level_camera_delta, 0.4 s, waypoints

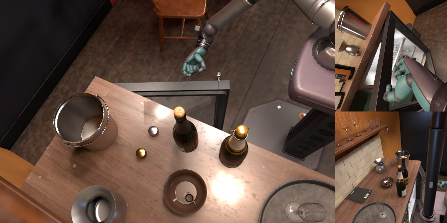R -17 1010 593, 14 11 -98, -91 41 -8, 24, tips 16 19 106, 16 75 108, 6 43 74, -10 40 66, -21 39 59. Camera 1855, -13 92 38, 99 14 0

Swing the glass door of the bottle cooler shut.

R500516495498502498500t500500500i500500500m500500500r500500500l500500500
